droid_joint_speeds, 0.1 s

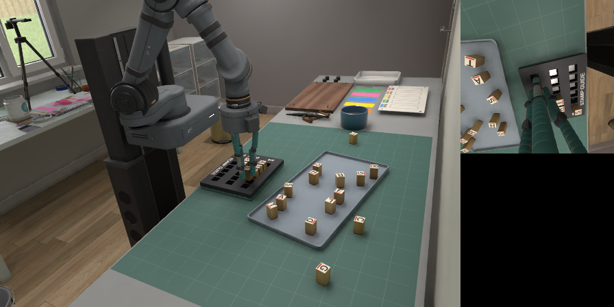R joints 77 -96 23 129 -10 32 75, 366 -66 63, 1 -1 -100, -89 -45 0, 24. Torso joints 738. Base. Camera 791 -808 546, -48 76 -44, 87 48 -11

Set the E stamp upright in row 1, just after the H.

[-0.04, 0.03, 0.07, -0.04, 0.01, -0.04, -0.06, 0.89, 0.000, 0.000, 0.000, 0.00]
